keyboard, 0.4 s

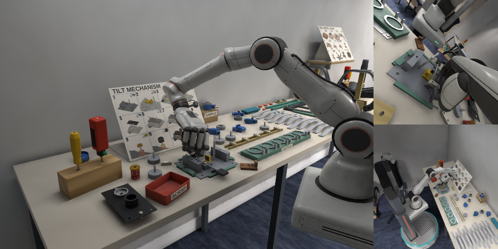R 30 446 957, -9 97 -22, 63 -11 -77, 0, tips 25 51 154, 26 82 157, 9 62 96, -14 59 85, -30 57 77. Base. Camera 476, 0 31 95, 100 -1 0

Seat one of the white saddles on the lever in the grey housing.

> f2 x1
